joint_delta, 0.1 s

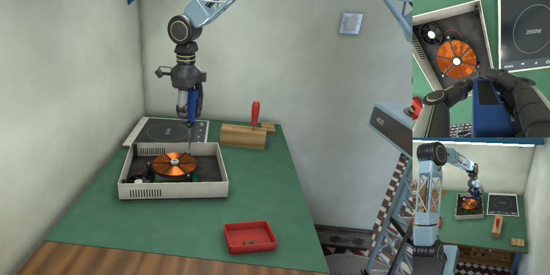R joints -1 41 -19 93 10 48 80, 758 -181 206, -2 -9 -100, -18 -98 9, 36, tips 0 -28 175, 30 14 173, 0 31 178, -30 30 178. Torso joints 562. Base. Camera 685 741 557, 0 -90 -43, -100 -2 4

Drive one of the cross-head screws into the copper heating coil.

R498508498489497507504486t500526489i500499500m500479494r500481495 B500500500
